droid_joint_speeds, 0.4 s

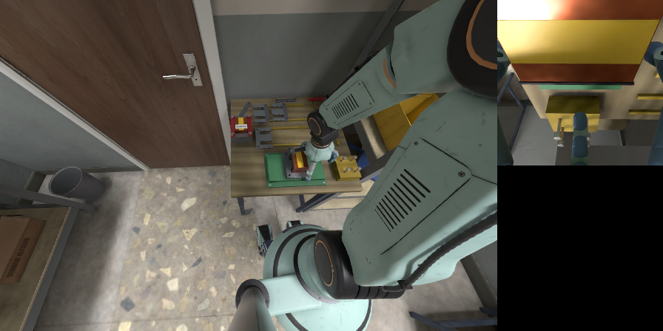R joints 7 9 139 -28 27 54, 282 -93 910, -4 -23 -97, 81 -57 10, 121, tips 0 -76 146, 64 37 146, -48 28 148. Torso joints 265. Base. Camera 34 202 1492, 42 -6 -91, -13 -99 0

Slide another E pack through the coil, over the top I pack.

[-0.07, -0.25, -0.17, 0.28, 0.41, -0.26, 0.01, 0.000, 0.009, 0.004, -0.002, -0.002, 0.001, -0.022, 0.012, -0.003, 0.000, 0.000, 0.000, 0.000]
